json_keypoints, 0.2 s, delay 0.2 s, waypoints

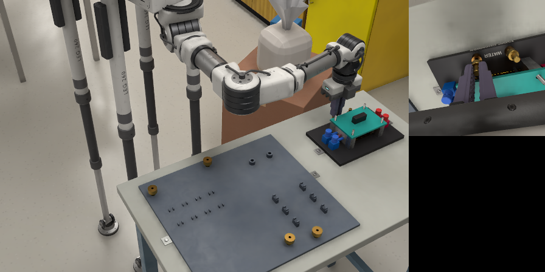R 657 245 58, 0 0 -100, 26 97 0, 8. Base. Camera 1258 -885 1038, -54 52 -66, 70 72 0
{"arm": {"points": [657.2, 245.4, 177.6, 653.3, 231.8, 57.6, 660.5, 259.2, 57.6]}, "base": [0.0, 0.0, 0.000]}

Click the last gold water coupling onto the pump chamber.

{"arm": {"points": [657.5, 245.1, 176.7, 655.1, 234.9, 56.7, 660.3, 254.6, 56.7]}, "base": [0.5, 0.1, 0.001]}
